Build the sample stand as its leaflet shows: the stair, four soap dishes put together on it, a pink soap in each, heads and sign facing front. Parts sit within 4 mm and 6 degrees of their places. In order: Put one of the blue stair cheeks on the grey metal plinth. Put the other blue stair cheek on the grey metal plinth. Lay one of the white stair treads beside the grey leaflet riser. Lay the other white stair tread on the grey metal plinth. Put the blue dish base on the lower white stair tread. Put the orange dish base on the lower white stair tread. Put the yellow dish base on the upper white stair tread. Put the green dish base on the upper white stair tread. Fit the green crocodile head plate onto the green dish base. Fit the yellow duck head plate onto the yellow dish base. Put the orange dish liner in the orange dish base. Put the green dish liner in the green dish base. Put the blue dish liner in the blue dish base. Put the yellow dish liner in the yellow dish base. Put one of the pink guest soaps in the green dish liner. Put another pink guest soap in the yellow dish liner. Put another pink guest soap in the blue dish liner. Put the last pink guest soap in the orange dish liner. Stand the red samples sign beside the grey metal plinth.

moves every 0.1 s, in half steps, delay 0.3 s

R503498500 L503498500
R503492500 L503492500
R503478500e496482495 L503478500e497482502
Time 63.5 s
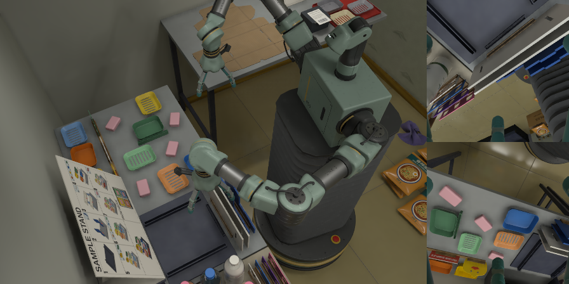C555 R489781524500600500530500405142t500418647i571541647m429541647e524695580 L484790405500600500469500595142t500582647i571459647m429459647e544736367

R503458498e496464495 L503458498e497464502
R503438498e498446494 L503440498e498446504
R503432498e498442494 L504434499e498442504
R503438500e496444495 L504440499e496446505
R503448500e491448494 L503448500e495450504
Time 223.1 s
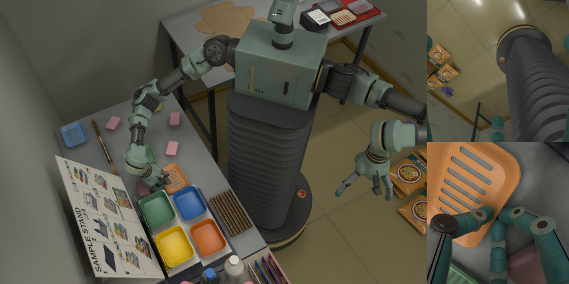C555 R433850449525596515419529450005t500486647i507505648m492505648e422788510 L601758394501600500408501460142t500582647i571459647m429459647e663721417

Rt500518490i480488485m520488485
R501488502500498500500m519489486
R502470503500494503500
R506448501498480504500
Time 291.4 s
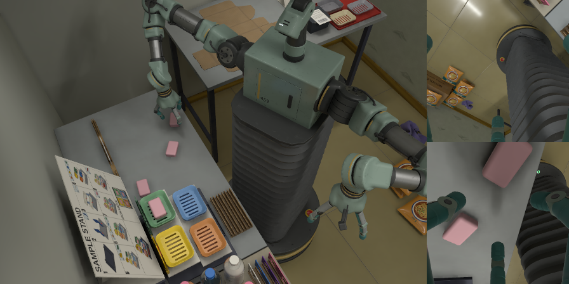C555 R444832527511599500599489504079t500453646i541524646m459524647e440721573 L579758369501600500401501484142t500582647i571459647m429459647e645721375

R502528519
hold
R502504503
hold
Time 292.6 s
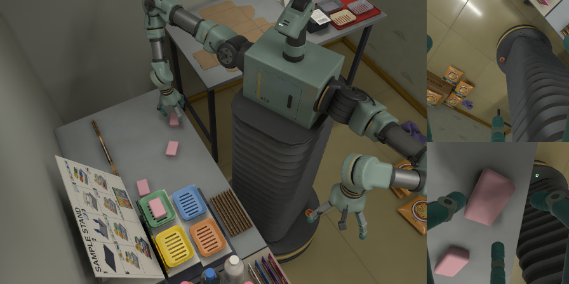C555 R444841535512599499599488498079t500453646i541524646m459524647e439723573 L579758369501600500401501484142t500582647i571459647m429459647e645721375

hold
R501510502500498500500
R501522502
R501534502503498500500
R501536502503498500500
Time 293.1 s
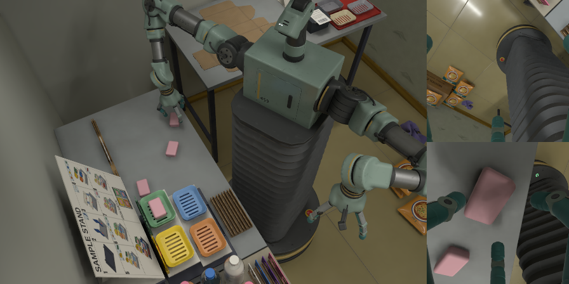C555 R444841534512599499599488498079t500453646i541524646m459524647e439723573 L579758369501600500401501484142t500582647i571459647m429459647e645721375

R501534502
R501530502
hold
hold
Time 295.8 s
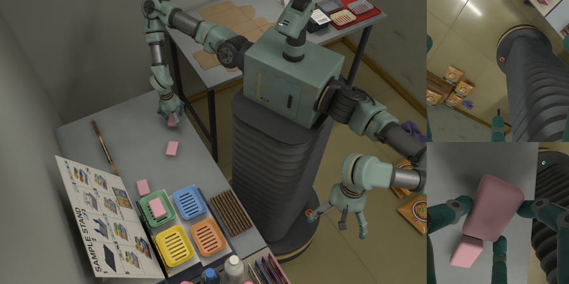C555 R445836521512599498596488476054t500461647i526517645m471519646e437728571 L579758369501600500401501484142t500582647i571459647m429459647e645721375

R511434336498576501500e455614411
R511436336498576501500e452610383
R512438333498576501500
R512440333500576500500t500515496i501494499
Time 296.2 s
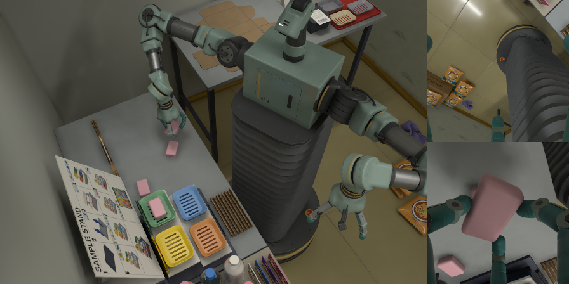C555 R446827499510599494582488444054t500460647i526516645m471518646e433738566 L579758369501600500401501484142t500582647i571459647m429459647e645721375

R510442332500578500500
R510444332500578500500i502494500m506487497
R513448332500578500500
R513450332498578501500
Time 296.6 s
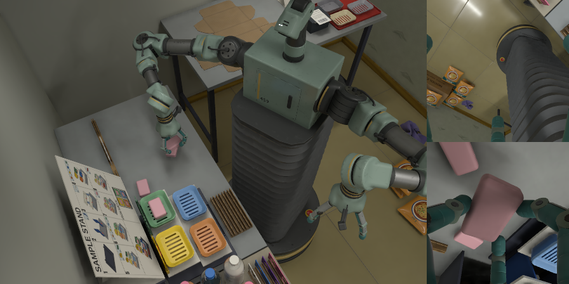C555 R448816469506599490547488413054t500460647i526516645m471518646e424758539 L579758369501600500401501484142t500582647i571459647m429459647e645721375

R512452330498576501500
R512454330498576501500
R511456329498576501500i502493499
R514460329498578501500e544464326
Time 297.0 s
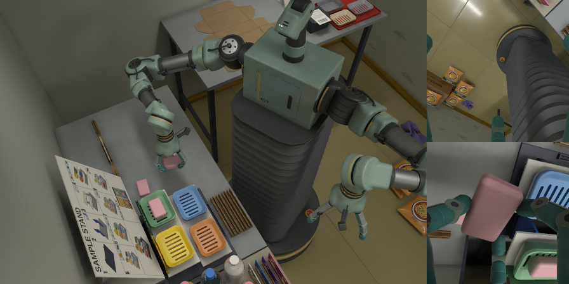C555 R449808441502599488506488401054t500460647i527515645m471518646e421758509 L579758369501600500401501484142t500582647i571459647m429459647e645721375

R512466328498578501500
R512472330498576501500
R510480337498572501500
R509490350498566501500
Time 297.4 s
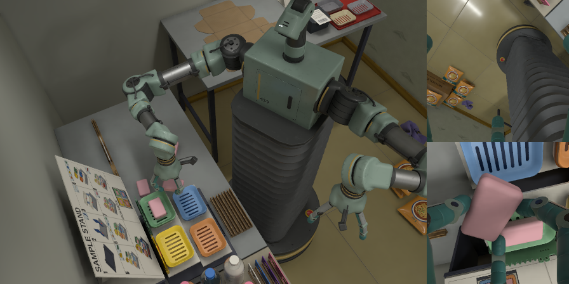C555 R451802413496599489464488407054t500460647i527515645m471518646e427751480 L579758369501600500401501484142t500582647i571459647m429459647e645721375

R508502371498558501500
R506512392497550500500
R503524418497542500500
R503534438497536500500i502495500
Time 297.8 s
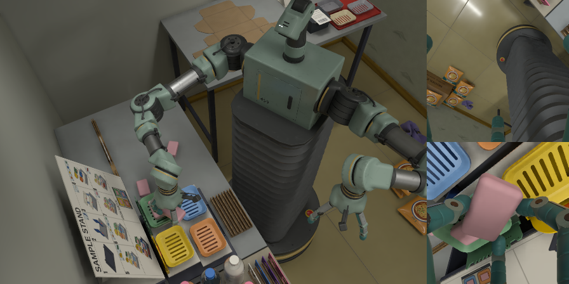C555 R453799386492599492431489428054t500459647i527515645m471518646e441746457 L579758369501600500401501484142t500582647i571459647m429459647e645721375

R501540459498530501500
R501538472498524501500
R500526487
hold
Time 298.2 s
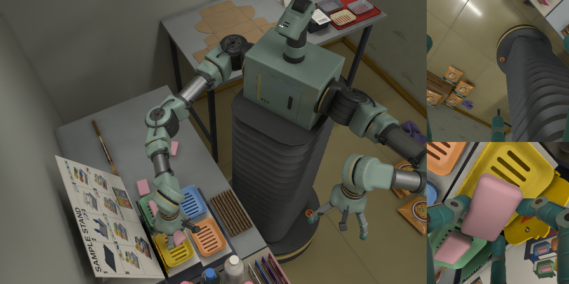C555 R454803372490599494416489447054t500459647i527515645m471518646e453747445 L579758369501600500401501484142t500582647i571459647m429459647e645721375

R500504503
hold
hold
hold
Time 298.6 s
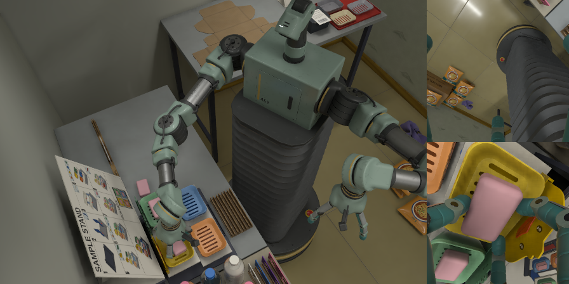C555 R454808369489599495412488454054t500459647i527515645m471518646e457748443 L579758369501600500401501484142t500582647i571459647m429459647e645721375

R501496504
hold
R499494506
R498494507
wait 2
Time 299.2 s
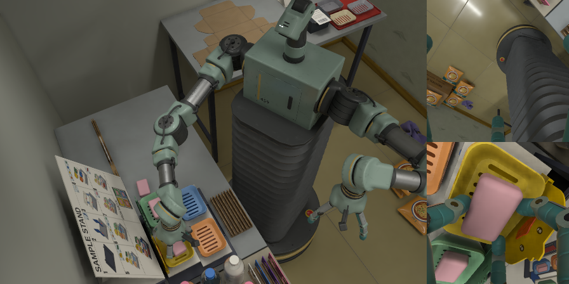C555 R454808369489599494412488454054t500459647i527515645m471518646e456749443 L579758369501600500401501484142t500582647i571459647m429459647e645721375

hold
R499506508498506497500
R496514511497512492500
R494522512497512492500
R494522509498510494500
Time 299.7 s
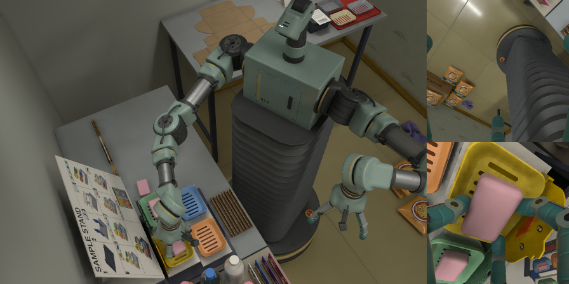C555 R453808369489599494412488454054t500459647i527515645m471518646e456749443 L579758369501600500401501484142t500582647i571459647m429459647e645721375

R498518507
hold
hold
R501496504
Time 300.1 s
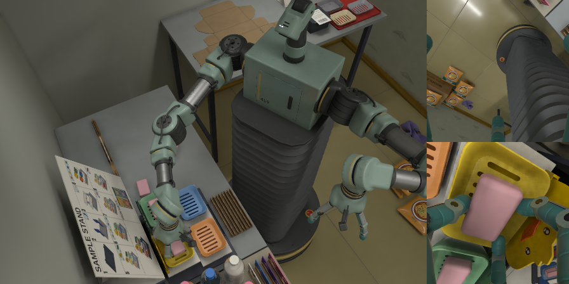C555 R452811370493600494409491460054t500459647i527515645m471518646e455751445 L579758369501600500401501484142t500582647i571459647m429459647e645721375

hold
hold
Rt500508499i501497500m503494499
Rt500500501i499500500m501500500
Rt500498500i501501500m499501500
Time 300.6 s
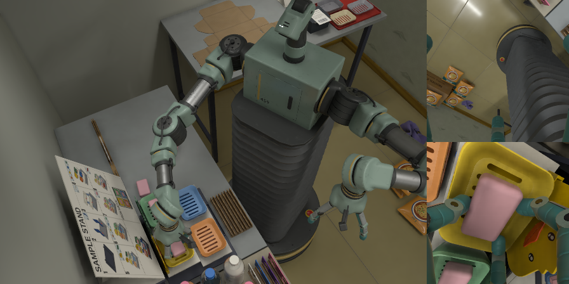C555 R453812370493600494409491460054t500459647i527515645m471518646e455751445 L579758369501600500401501484142t500582647i571459647m429459647e645721375

Rt500498499i503501500m497501500
Rt500497499i504502500m496501500
Rt500497500i504502500m496501500
Rt500498500i505503500m495502500
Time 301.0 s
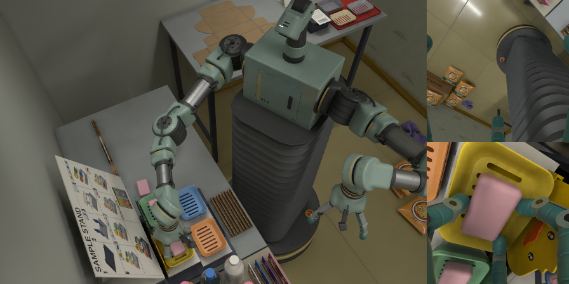C555 R453812370493600494409491460057t500457647i528516646m471519646e455751445 L579758369501600500401501484142t500582647i571459647m429459647e645721375

Rt500502500i506504500m495502500
R499490506i505503501
R498476504i503503501
R497464502
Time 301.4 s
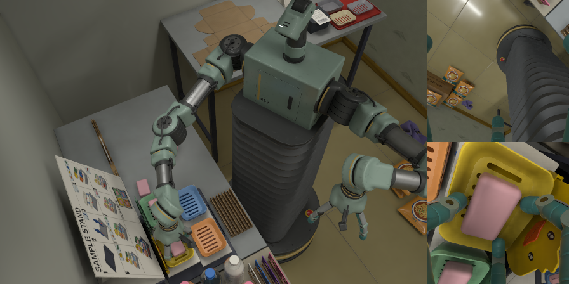C555 R453812370493600494409491460067t500455647i534519646m465521646e455751445 L579758369501600500401501484142t500582647i571459647m429459647e645721375

R497456502i501501500
R498462504
R498474504
hold
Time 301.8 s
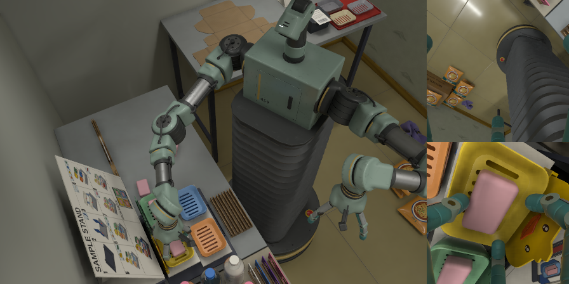C555 R452808370493600494409491460070t500456647i537521647m463522646e455749445 L579758369501600500401501484142t500582647i571459647m429459647e645721375

hold
hold
R509488521t500496500i504502500m496502500
R520480543499502498500
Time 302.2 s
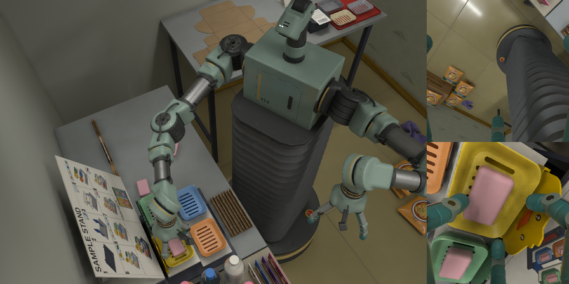C555 R452805369493600494409491460070t500457647i537521647m463522646e454747444 L579758369501600500401501484142t500582647i571459647m429459647e645721375

R532474579500502497500
R539472608
R539474634503502498500
R534476647503502498500
R521482650505504496500e427486596
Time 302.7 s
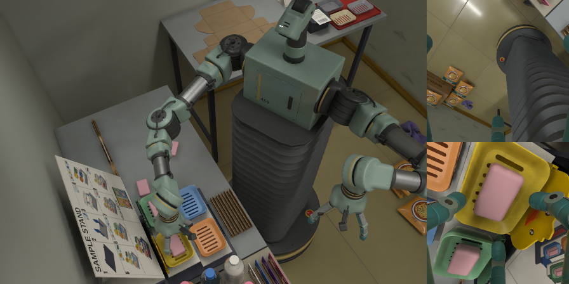C555 R455803376493600493408491461078t500453647i541523647m460524646e445747452 L579758369501600500401501484142t500582647i571459647m429459647e645721375

R507486645e435492597
R491494637
R475498629504502495500
R459504621
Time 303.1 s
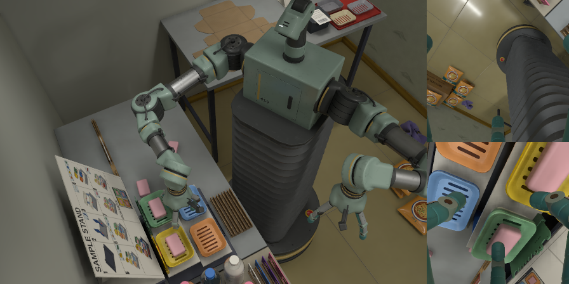C555 R460799399494600494408492462078t500453647i541523646m460524646e432744468 L579758369501600500401501485142t500582647i571459647m429459647e645721375

R446510614504502495500
R433518604503502498500
R420526596503504498500e473522611
R407536586e483534603
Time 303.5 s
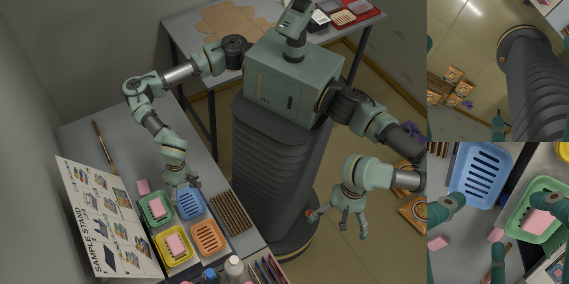C555 R456799419496600495407494463078t500453647i541523646m460524646e424744486 L579758369501600500401501484142t500582647i571459647m429459647e645721375

R397546576503504498500
R391556565
R388566555503502498500
R393578544503502498500
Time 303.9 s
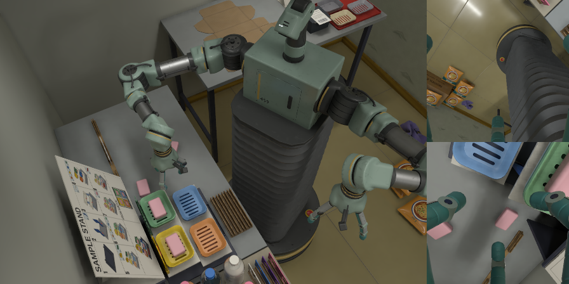C555 R445803432497600496407496464078t500453647i541523646m460524646e420746500 L579758369501600500401501484142t500582647i571459647m429459647e645722375

R400586533
R415592524502502499500
R429594516
R448594511500502500500
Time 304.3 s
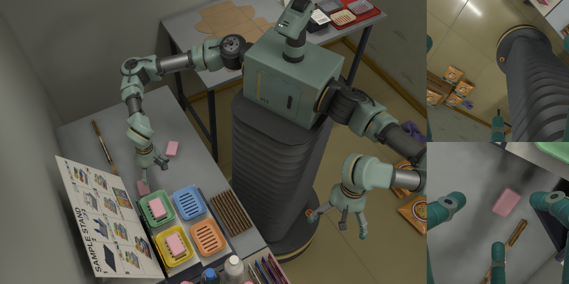C555 R425815442499600498406499466078t500453647i541523646m460524646e420754514 L579758369501600500401501484142t500582647i571459647m429459647e645721375

R465588507500502500500
R481574504500502500500
R490556503500502500500
R497532502
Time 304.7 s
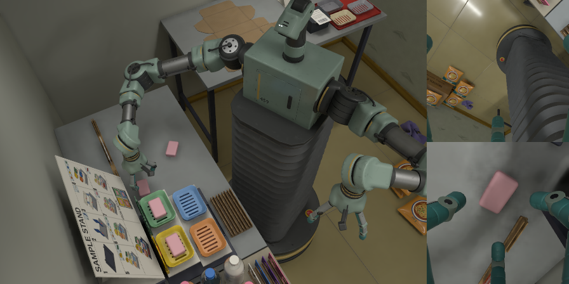C555 R414831445500600499406500466078t500453647i541523646m460524646e422762514 L579758369501600500401501484142t500582647i571459647m429459647e645721375

hold
R501502502
hold
hold
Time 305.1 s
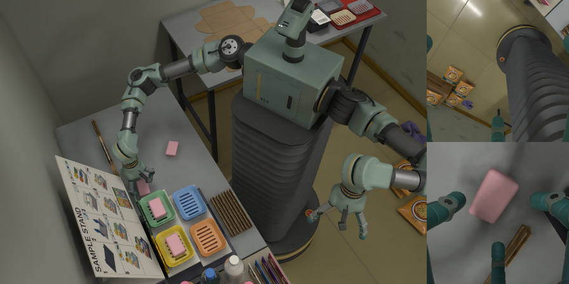C555 R412840445501600500405501467078t500453647i541523646m460524646e423766513 L579758369501600500401501484142t500582647i571459647m429459647e645721375

hold
hold
R502498499
hold
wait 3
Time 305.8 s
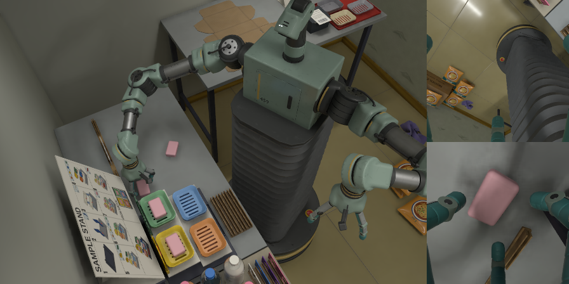C555 R412841444501600500405500467078t500453647i541523646m460524646e424766513 L579758369501600500401501484142t500582647i571459647m429459647e645721375

R500510503
R500524503
R500536503
R501538502501500502500
R502536503
R502530503
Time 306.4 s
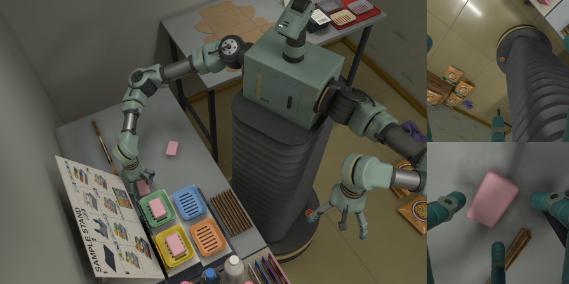C555 R412843445500600500406500467078t500453647i541523646m460524646e424767512 L579758369501600500401501484142t500582647i571459647m429459647e645721375

R502518503
hold
R501500502
hold
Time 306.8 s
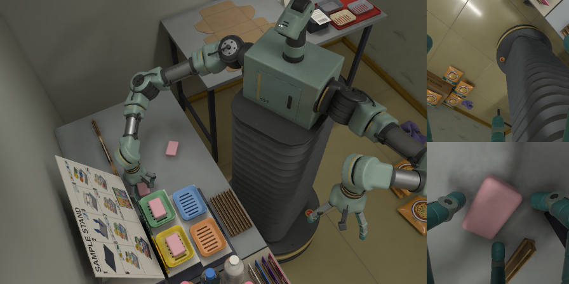C555 R412848445500600500406500467078t500453647i541523646m460524646e425770511 L579758369501600500401501484142t500582647i571459647m429459647e645721375

hold
Rt500505500i496498500m504497500
hold
Rt500505500i496498500m504497500
Rt500505500i496498500m504498500
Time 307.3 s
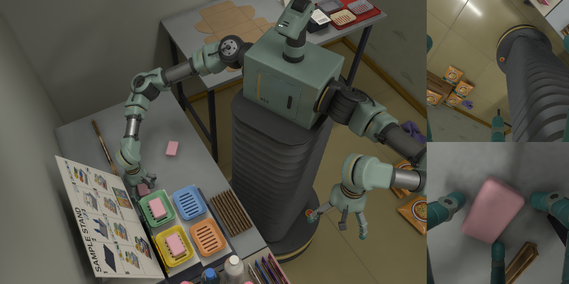C555 R412850445500600500405500467077t500454647i540523647m460523646e425771511 L579758369501600500401501484142t500582647i571459647m429459647e645721375

Rt500505500i496498500m504498500
Rt500505500i496498500m504498500
Rt500506500i496497500m504498500
Rt500502499i498499500m502499500
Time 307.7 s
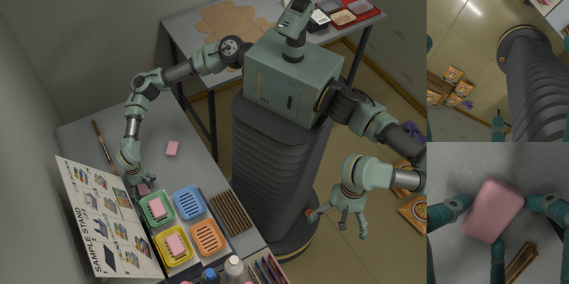C555 R412850445500600500405500467065t500460647i535521647m465520646e425771511 L579758369501600500401501484142t500582647i571459647m429459647e645721375

Rt500506498i493495498m507495498
Rt500510497i487492497m512492497
R501488502t500512497i485491496m514491496
R504468502t500514496m513490496
R514446505i494493498m510489497
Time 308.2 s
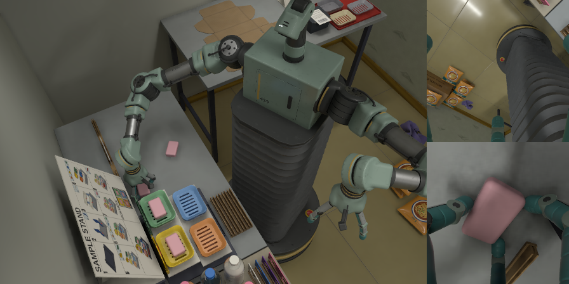C555 R412850445500600500405500467059t500462647i531519646m468520646e425771511 L579758369501600500401501484142t500582647i571459647m429459647e645721375

R529428508500498500500t500513497i498494499m508488497
R551416511499496498500m507487497
R574404512500494500500
R592400508500494500500i499493498m507486496
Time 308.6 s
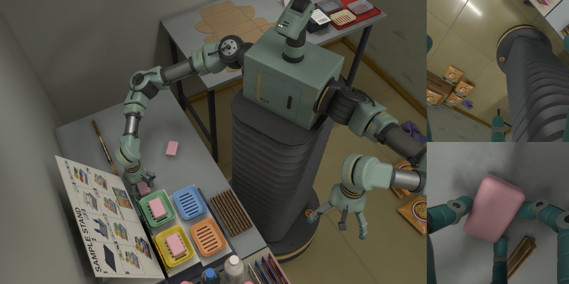C555 R413843445500600500406500467053t500462647i525517645m472520646e424767513 L579758369501600500401501484142t500582647i571459647m429459647e645721375

R603400500500494500500
R607404489502494499500i500493499m506485496
R607406476502492499500
R607412462502492499500
